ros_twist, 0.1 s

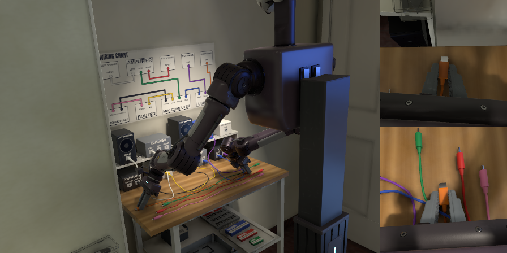R 428 -160 867, 0 -57 -82, -100 0 0, 15. L 479 427 866, 6 56 -83, 99 -11 0, 15. Base. Camera -699 907 1565, 81 -53 -27, -56 -82 -7

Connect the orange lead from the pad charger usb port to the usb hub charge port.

right_twist: {linear: {x: 0.007, y: 0.069, z: 0.120}, angular: {x: -0.01, y: 0.01, z: 0.09}}
right_gripper: {position: 0.000}
left_twist: {linear: {x: -0.073, y: -0.040, z: 0.109}, angular: {x: 0.00, y: 0.01, z: -0.09}}
left_gripper: {position: 0.000}
cmd_vel: {linear: {x: 0.000, y: 0.000}, angular: {z: 0.00}}
